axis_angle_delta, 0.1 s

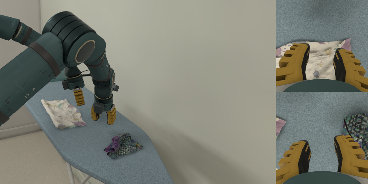R 645 -77 964, 21 12 -97, 35 -94 -4, 42. L 689 112 967, 19 -18 -97, -62 -78 2, 42. Camera -20 -675 1430, 78 52 -35, 59 -80 11

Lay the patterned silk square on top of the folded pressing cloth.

right position: 0.5 -2.8 -0.1; rotation: 0.07 -0.08 0.99 10.0; gripper: 4.0
left position: -0.2 -4.0 -0.1; rotation: -0.11 -0.12 -0.99 5.8; gripper: 4.1
